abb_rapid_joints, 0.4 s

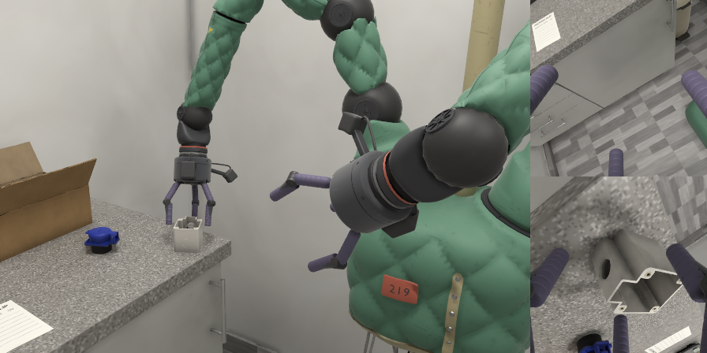R joints 78 0 33 106 -147 -33 72, 192 -529 915, 33 19 -93, -3 98 19, 86. L joints -12 21 26 91 43 55 67, 462 -96 1122, -19 -78 -59, -98 17 8, 102. Torso joints 281. Camera 1025 197 1404, -80 -51 -33, -54 84 1
T_ROB_R: MoveAbsJ [78.3,0.3,32.7,105.8,-147.0,-33.0,71.7], vmax, fine, tool0;
T_ROB_R: g_MoveTo 85.8;
T_ROB_L: MoveAbsJ [-12.5,20.6,26.2,91.5,43.2,55.2,67.4], vmax, fine, tool0;
T_ROB_L: g_MoveTo 102.0;
Set_torso [280.6];

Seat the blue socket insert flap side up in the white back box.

T_ROB_R: MoveAbsJ [81.4,-6.3,30.2,109.5,-143.2,-33.6,76.0], vmax, fine, tool0;
T_ROB_L: MoveAbsJ [-14.4,20.1,26.7,92.5,42.9,54.1,68.2], vmax, fine, tool0;
